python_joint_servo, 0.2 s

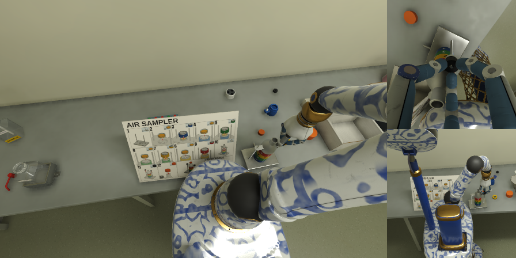R joints -73 -23 -115 133 -33 41 161, 270 -245 164, 0 0 -100, -100 0 0, 17, tips 0 -16 147, 14 8 147, -14 9 147. Torso joints 574. Base. Head -6 60. Camera 6 144 781, 50 -5 -87, -10 -99 0
arm.servo_j([-1.281, -0.410, -2.014, 2.318, -0.571, 0.720, 2.818])
arm.gripper.move(0.017)
arm.move_thumb(0.000, -0.016, 0.147)
arm.move_index(0.014, 0.008, 0.147)
arm.move_middle(-0.014, 0.009, 0.147)
torso.move(0.574)
base.move(0.000, 0.000, 0.000)
head.move(-0.104, 1.049)

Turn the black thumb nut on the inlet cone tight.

arm.servo_j([-1.278, -0.403, -2.013, 2.317, -0.563, 0.722, 2.824])
arm.gripper.move(0.016)
arm.move_thumb(0.000, -0.016, 0.146)
arm.move_index(0.014, 0.008, 0.146)
arm.move_middle(-0.014, 0.007, 0.147)
